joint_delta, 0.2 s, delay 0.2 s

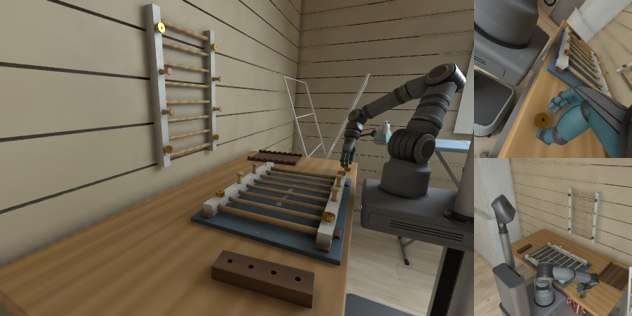R joints -47 -35 -94 127 -9 64 -109, 243 -179 34, -5 -12 -99, 33 94 -13, 38, tips 13 14 104, 20 64 105, 6 65 105. Torso joints 493. Base. Camera 207 930 309, 46 -85 -24, -88 -47 0

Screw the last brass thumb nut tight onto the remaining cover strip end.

R493497488506494489500500t500500500i500500499m500500499 B500500500
